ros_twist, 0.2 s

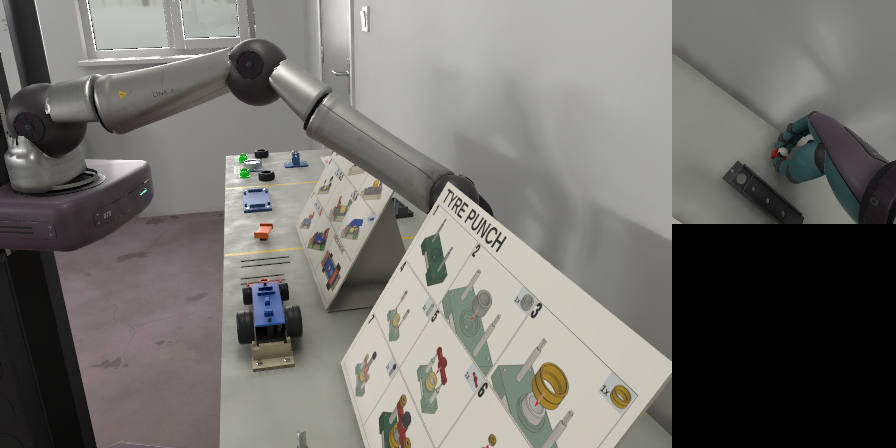R 799 72 19, 2 13 -99, 90 44 8, 10, tips 15 35 124, 24 59 125, 6 60 125, -10 40 64, -21 39 58. Base. Camera 666 -820 482, -16 92 -35, 99 16 -3

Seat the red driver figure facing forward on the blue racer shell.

twist: {linear: {x: 0.000, y: -0.001, z: 0.015}, angular: {x: -0.02, y: 0.00, z: 0.00}}
gripper: {position: 0.000}
thumb: {thumb_x: 0.000, thumb_y: 0.000, thumb_z: 0.000}
index: {index_x: -0.001, index_y: -0.006, index_z: -0.002}
middle: {middle_x: 0.000, middle_y: 0.000, middle_z: 0.000}
ring: {ring_x: 0.000, ring_y: 0.000, ring_z: -0.013}
little: {little_x: 0.003, little_y: 0.003, little_z: -0.007}
cmd_vel: {linear: {x: 0.000, y: 0.000}, angular: {z: 0.00}}
